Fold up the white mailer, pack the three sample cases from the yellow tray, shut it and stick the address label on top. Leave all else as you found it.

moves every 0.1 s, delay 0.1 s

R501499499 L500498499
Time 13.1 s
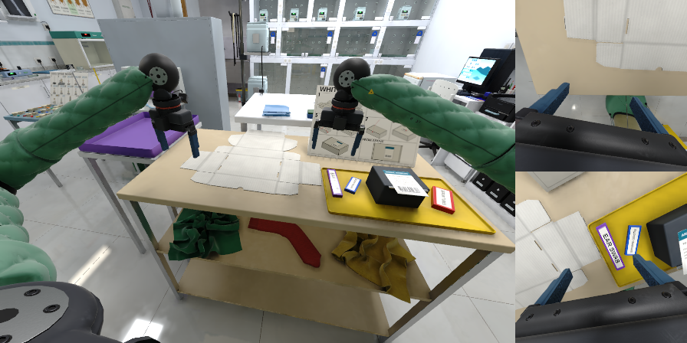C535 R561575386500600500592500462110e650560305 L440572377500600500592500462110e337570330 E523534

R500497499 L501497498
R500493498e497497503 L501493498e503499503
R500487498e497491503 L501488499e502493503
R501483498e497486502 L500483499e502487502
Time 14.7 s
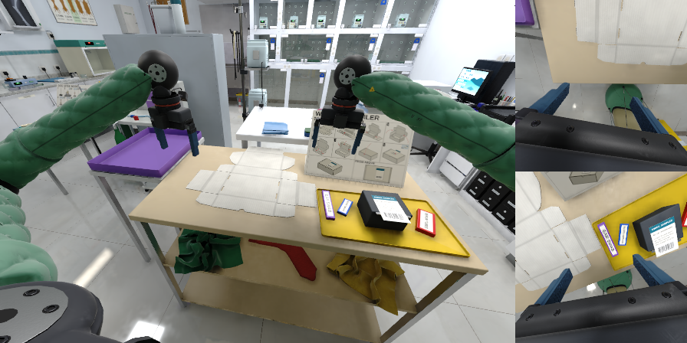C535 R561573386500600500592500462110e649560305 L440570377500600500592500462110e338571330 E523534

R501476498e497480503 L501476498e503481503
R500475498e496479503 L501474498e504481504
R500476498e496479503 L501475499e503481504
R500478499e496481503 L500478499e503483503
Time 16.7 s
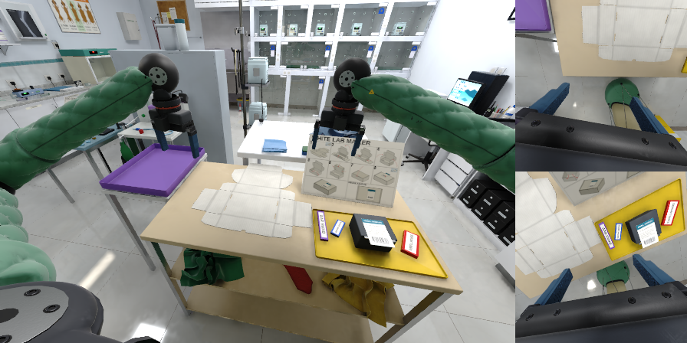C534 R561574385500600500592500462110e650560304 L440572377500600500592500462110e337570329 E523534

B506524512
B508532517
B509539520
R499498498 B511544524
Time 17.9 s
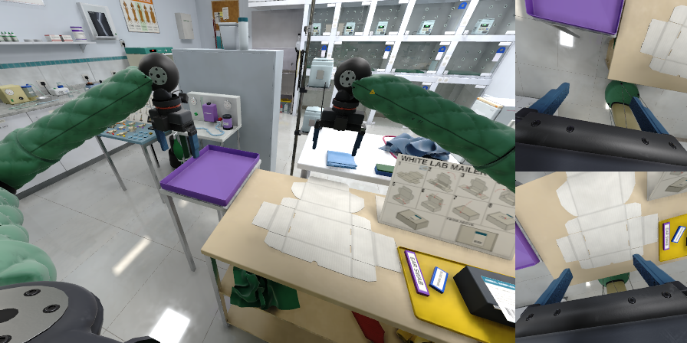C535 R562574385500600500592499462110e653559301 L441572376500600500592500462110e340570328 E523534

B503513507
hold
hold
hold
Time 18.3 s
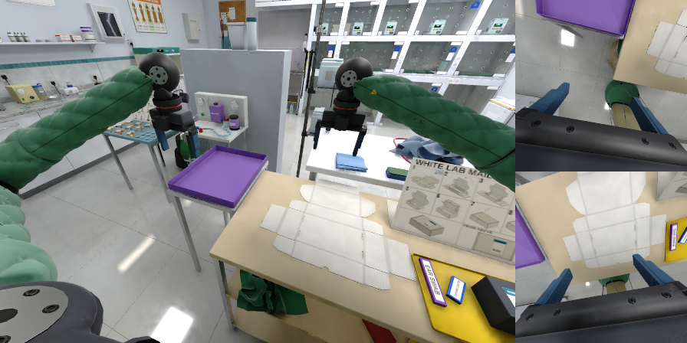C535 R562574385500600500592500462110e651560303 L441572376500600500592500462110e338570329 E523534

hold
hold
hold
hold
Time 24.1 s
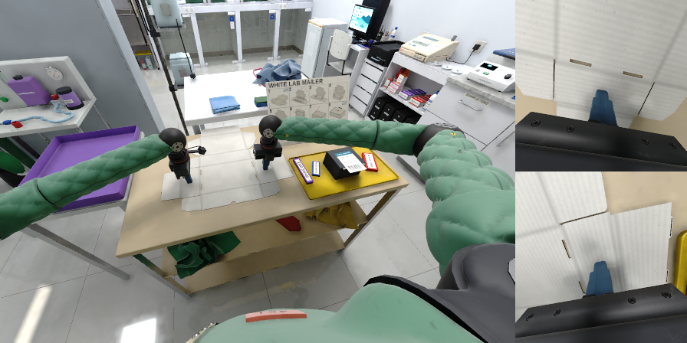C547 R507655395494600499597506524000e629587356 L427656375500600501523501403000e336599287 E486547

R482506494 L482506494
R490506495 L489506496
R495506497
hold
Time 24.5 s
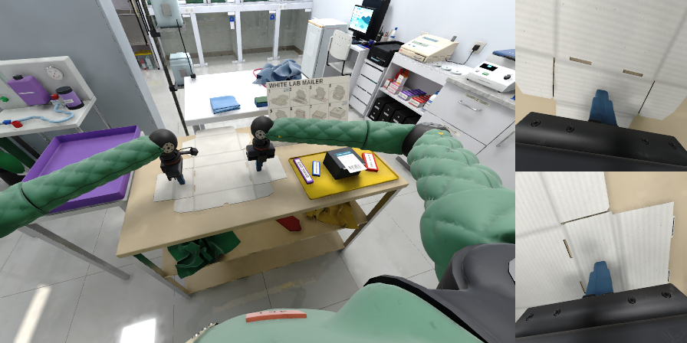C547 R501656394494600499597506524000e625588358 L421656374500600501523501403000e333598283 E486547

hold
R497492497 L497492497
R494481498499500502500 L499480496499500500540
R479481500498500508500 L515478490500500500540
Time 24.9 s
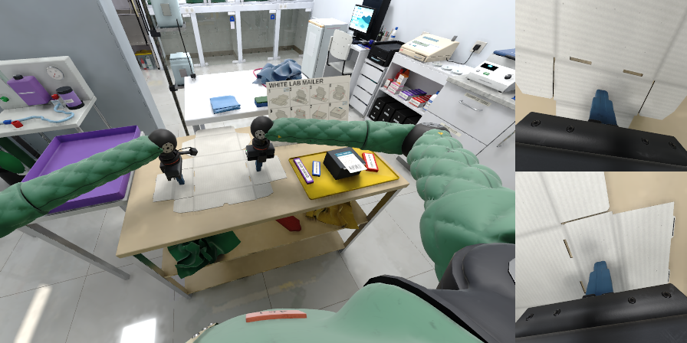C548 R501655393494600499597507524000e624588358 L420655373500600500523500403000e332598282 E486547

R464492500497500514500 L532486482501500501540e509500514
R456500501496500517500 L541493477502500501540
R456502503496500518500 L541494478502499501540
R460502503496500516500 L540495480501500500536
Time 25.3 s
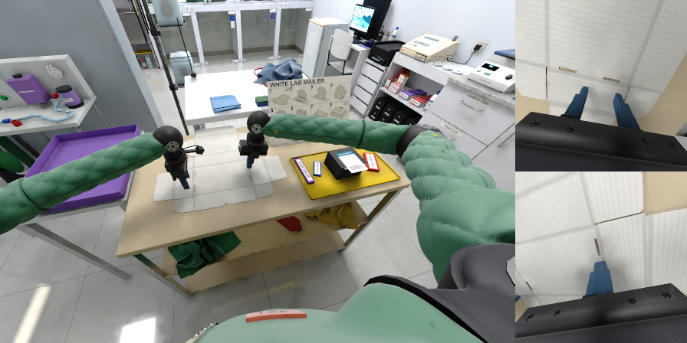C548 R488651393477597494594524523000e621591359 L431649367499600502523502403055e335597285 E486547

R466502502497500514500 L540496479501500500500
R475501501498500510500 L540496479
R483500500499501507500 L539495479501500500500
R491503500 L534495481502500500500
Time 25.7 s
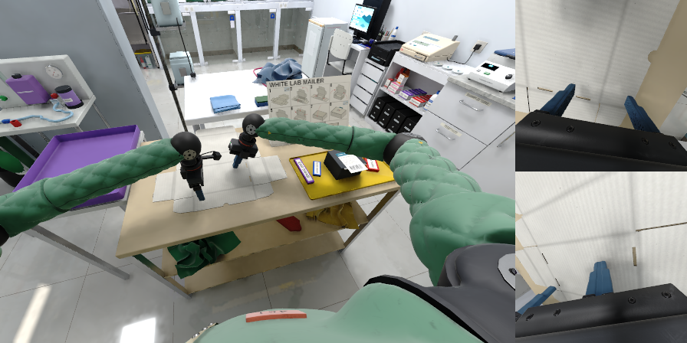C548 R474652394459591489588542522000e616598359 L448647358499600503524504403091e341601292 E486547

R497508499500500502500 L525496485
R499514497 L515498492
R499518496 L506499497
R499517496500500499500
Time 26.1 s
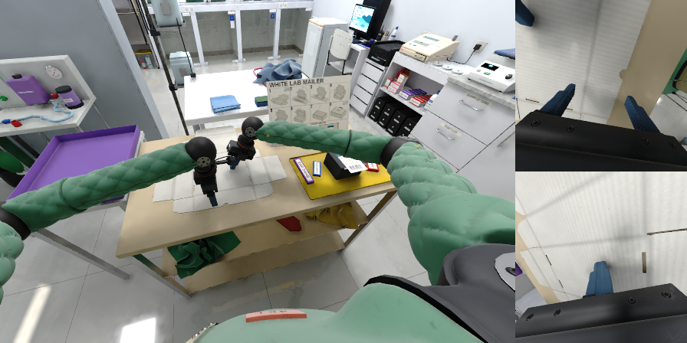C548 R471655394455589489586546521000e615601358 L459646353499600505524505403091e347604297 E486547

hold
R499516496
hold
hold
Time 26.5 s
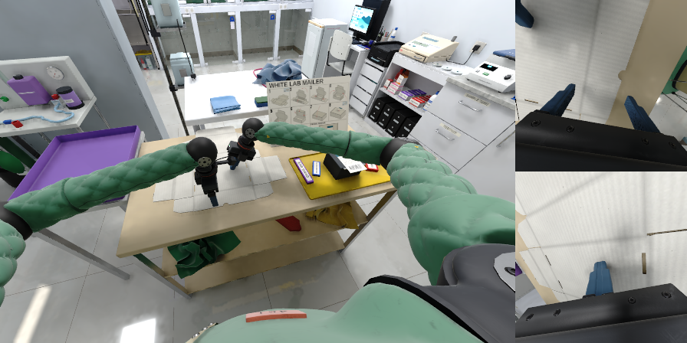C547 R471655395455589490586546522000e614602359 L459646354499600505524505403091e347604298 E486547

hold
L499498499
L499497499
hold
hold
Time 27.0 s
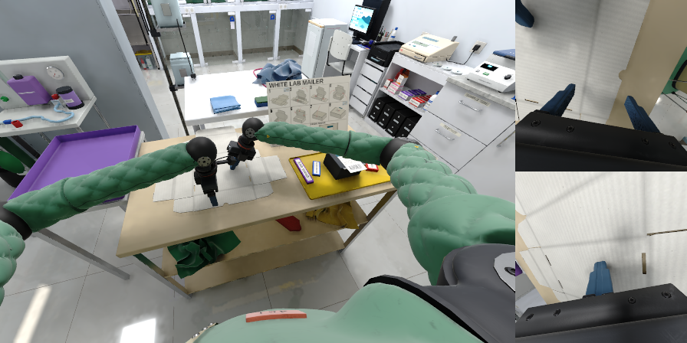C547 R471655395455589489586546521000e614602359 L459646354499600505524505403091e347604298 E486547

hold
L499514500
L498528500500501500500
L498526500
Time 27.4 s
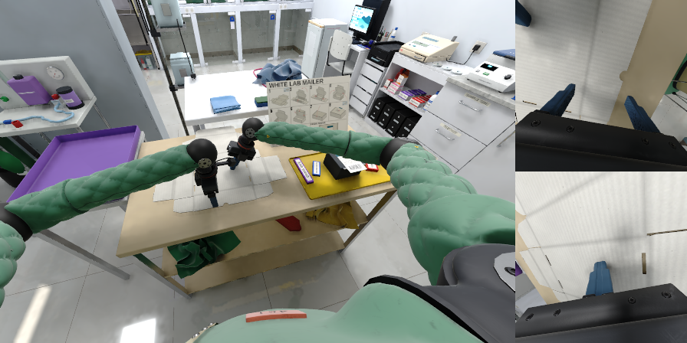C547 R471655395455589489586547521000e614602359 L459650354499600505524505403091e347605298 E486547

L498513502
L499504506e501498503
L498500508
L498495507
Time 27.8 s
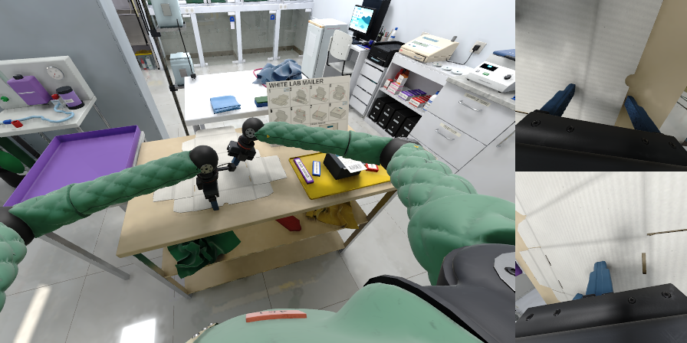C547 R471655395455589490586546521000e614602359 L458655356499600504523505403091e347607296 E486547

L498491505
L498486505
L498485505
L498484507
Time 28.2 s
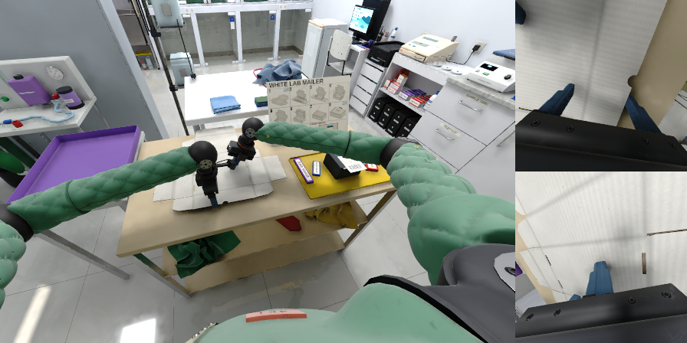C547 R471655396455589490586546521000e614602359 L458652357499600504523504403093e347606298 E486547

L498483509
L498482511501499500507
L498483511502499500500
L501491494504500501500
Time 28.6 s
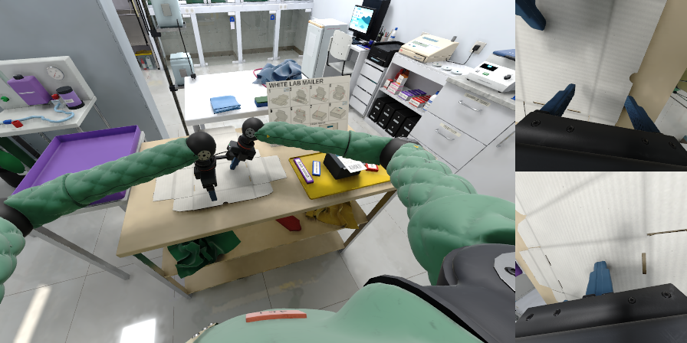C547 R471655395455589490586546521000e614602359 L457646360499600504523504403091e347603300 E486547

L504499478506500502500
L504516479507500502500
L502528491507500501500
L499523502
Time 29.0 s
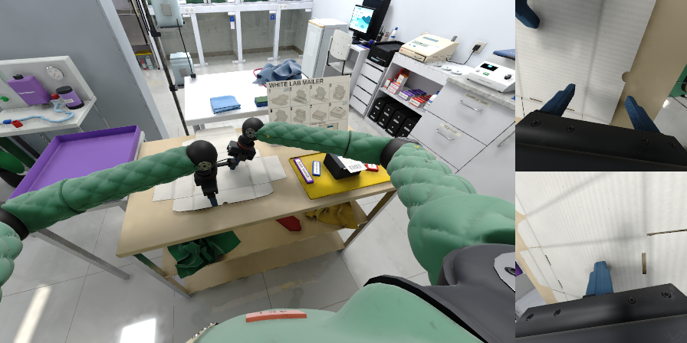C547 R471655395455589490586546521000e614602359 L459649354497599512523513404091e346604298 E486547

L498507508
L498490509501500500500
L498478509
L495469518505500501500
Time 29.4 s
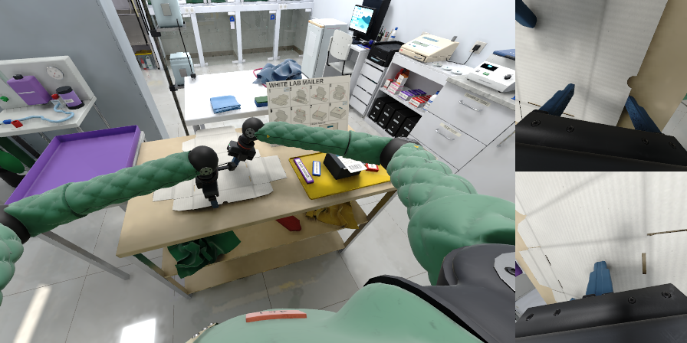C547 R471655395455589490586546521000e614602359 L458650357496599515523515404093e346606296 E486547

L493466528510500502500
L491470536512499503500
L491480539512499503500e501485509
L491490538513500503500e500490506
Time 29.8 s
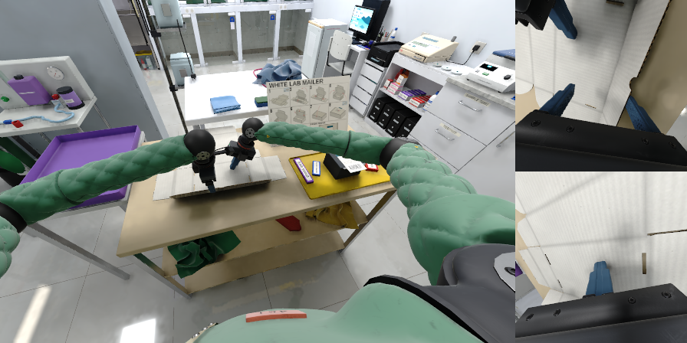C547 R471655396455589490586546521000e614602359 L455638368493596525522526406092e346599300 E486547

Re495504501 L491499535512500502500e501496503
L491510532508499502500
L492518527
L494522520502500500500
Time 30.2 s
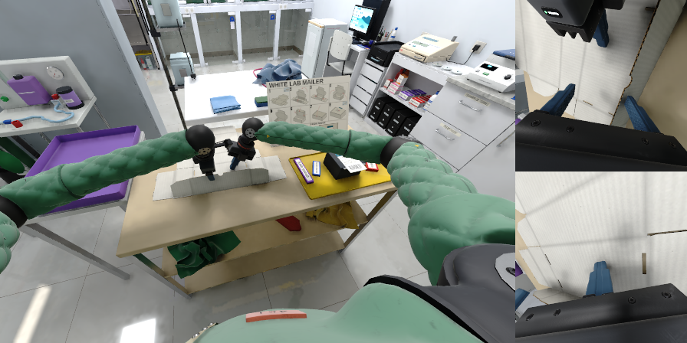C547 R471655395455589490586547521000e614601359 L452640382491592537522538410091e346596302 E486547

L496520512
L497519508
L497520508
hold
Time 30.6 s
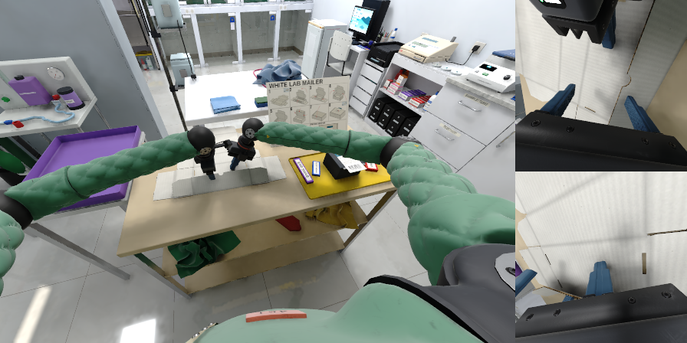C547 R471655396455589490586546521000e614601360 L451644386492593535521536409090e347599303 E486547

L497516505
hold
hold
hold
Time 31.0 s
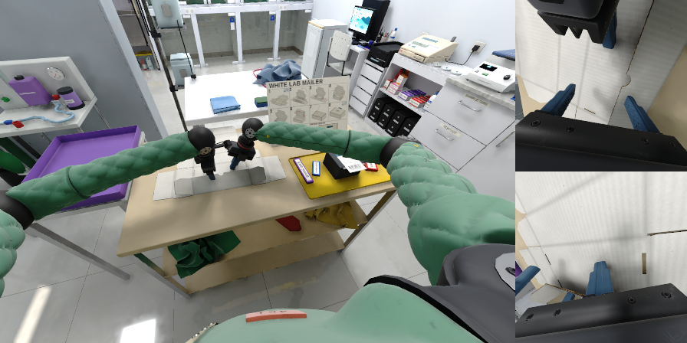C547 R471655396455588490586547521000e614601360 L451645387492593535522536409090e348599303 E486547

hold
L500494495
L502480487
L504474477501500501500
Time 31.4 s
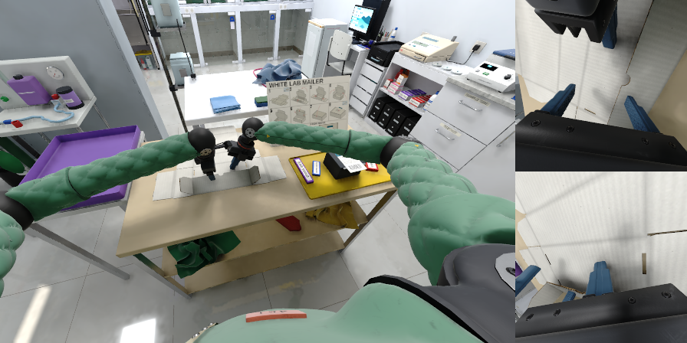C547 R471655395455588490586547521000e614601359 L451644385491593536522537410090e348599302 E486547

L506477471499500500500
L507485468496500499500
L506492467492500498484e498498498
L500487464489500497500e493494495
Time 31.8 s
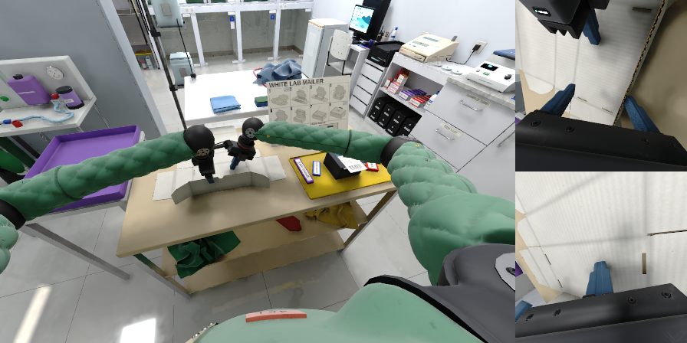C547 R471655395455588490586547521000e615601359 L454637374492594533522534408091e346597301 E486547

L492477459487500497500
L485480454486500497500
L480489449485500497500
L478498449485500497500
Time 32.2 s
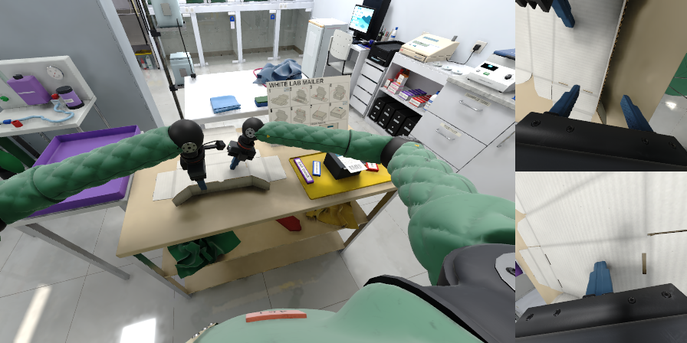C547 R471655395455588490586547521000e615601359 L450630356496599515523516404075e341594297 E486547

L478504451486500497500
L480518457491500498500
L483533466
L487544479
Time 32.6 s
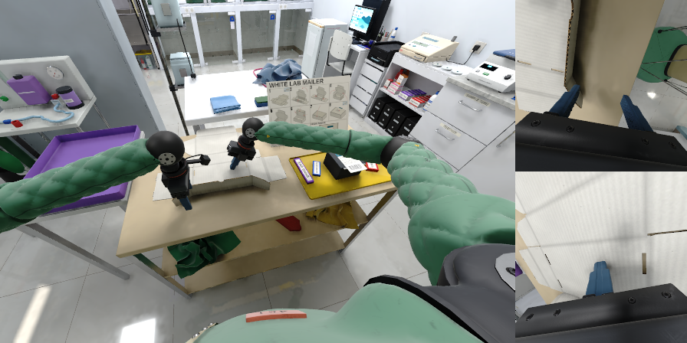C547 R471655395455589490586546521000e615601359 L442635338500600500523501403075e332595283 E486547

L489546491
L481536503
L470519513
L469507523e490490489
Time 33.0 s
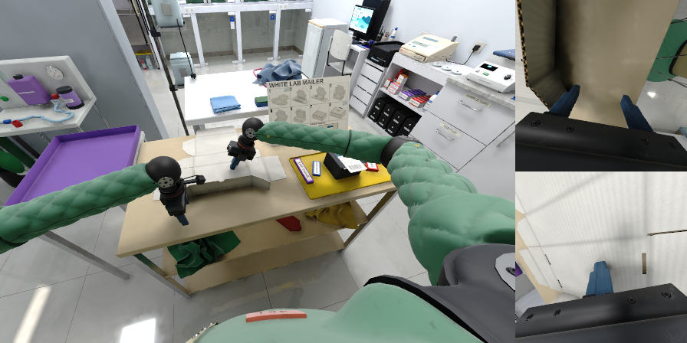C547 R471655395455589490586546521000e615601359 L434651336500600500523500403075e328600272 E486547

L477501530e497491502
L489499534
L500499534
L512499533
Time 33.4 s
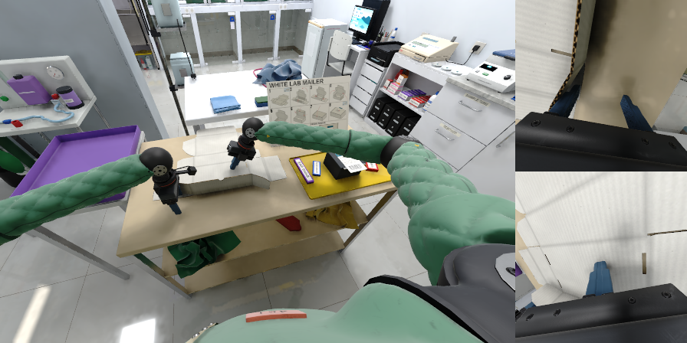C547 R471655396455589490586546521000e615601360 L426653348500600500523500403075e326597271 E486547

L522499530
L528498522
L531498514
L531499504
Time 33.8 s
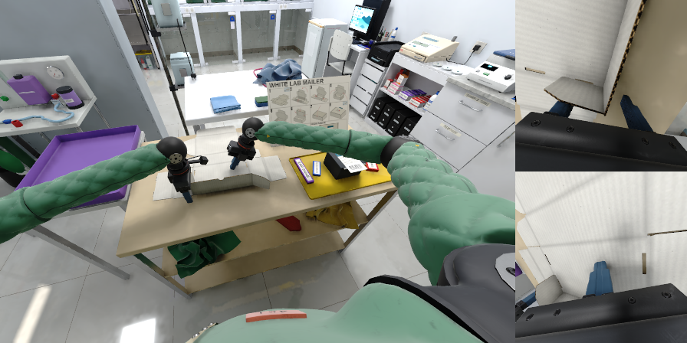C547 R471655395455589490586546521000e615601359 L435652359500600500523500403075e334600283 E486547

L530500498500500500460
L524499499500500500460
L519499504500500500460
L510499504501500500460
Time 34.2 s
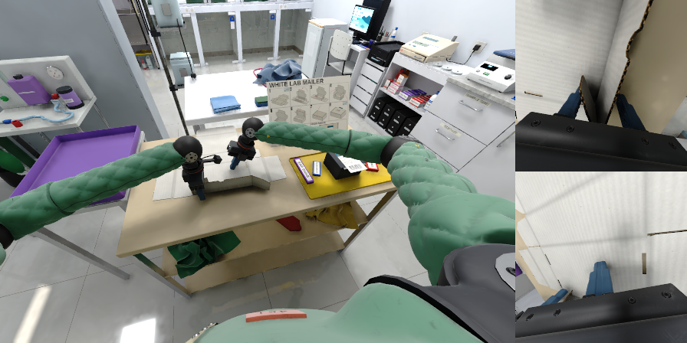C547 R471655395455589490586546521000e615601359 L446652360500600500523500403048e341603291 E486547

L504500501500500500473
hold
hold
L500499497
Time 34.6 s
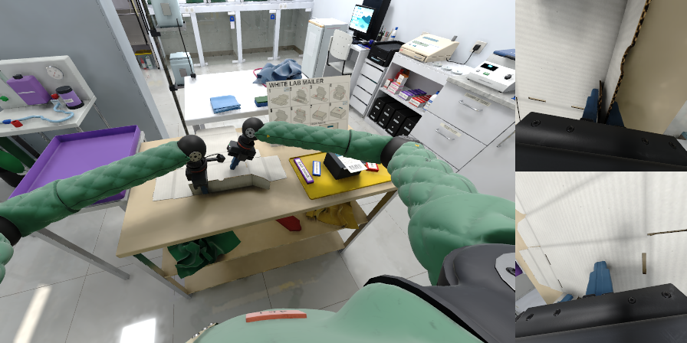C547 R471655395455589490586547521000e615601359 L448652361499600500524500403012e343604293 E486547

L500499497500500499540
L499499496500500499540
L497499495499501500540
L494499494498501500540
L492499494498500500540
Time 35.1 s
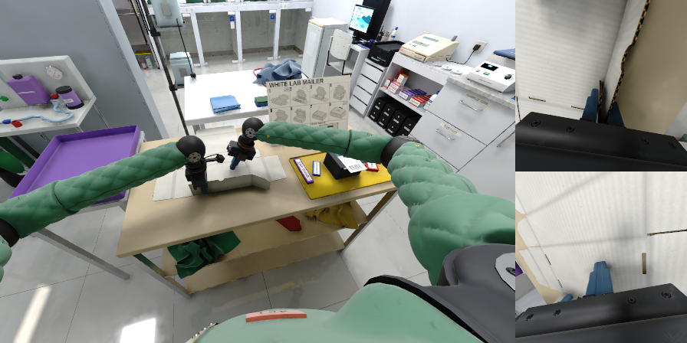C548 R471655395455588490586547521000e615601359 L448652361500600501524501403013e342604292 E486547

L490500494499500500540
L488500495499500500540
L482499499499500500537e491493492
L475499500
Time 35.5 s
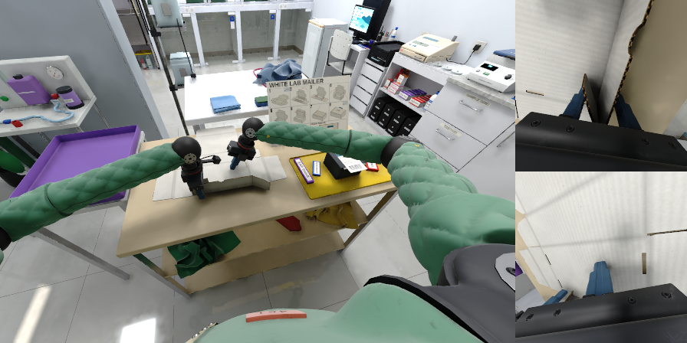C547 R471655395455589490586547521000e615601359 L444652360500600501524501403057e340603290 E486547

L467497494
L465496487
L476496489
hold
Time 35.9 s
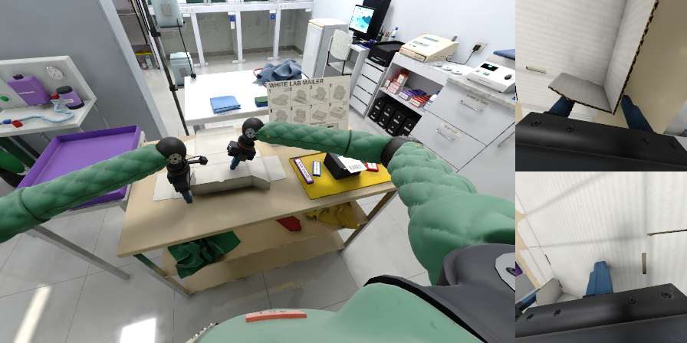C547 R471655395455589490586546521000e615601359 L432652357500600500523500403076e332599281 E486547

hold
hold
hold
hold
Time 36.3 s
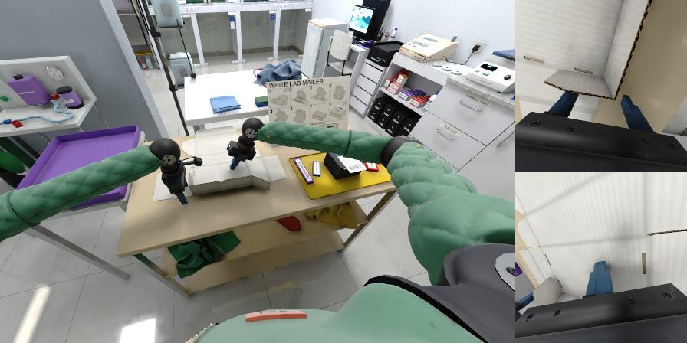C547 R471655395455589490586546521000e615601359 L430652356500600500523500403076e331598279 E486547

L494497505500492500500
L488496511500484499485
L486495514499481499500
L487496514499481499500
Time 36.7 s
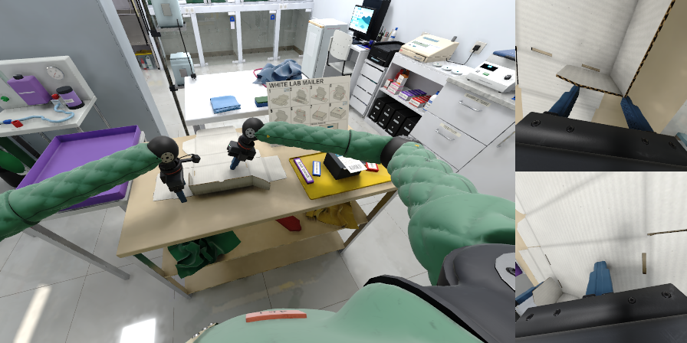C547 R471655395455589490586546521000e615601359 L427651359500600500534500406076e330598278 E486547

L488495516500481499500
L490496516500481499500
L490496517500480500500
L491497517500481500500
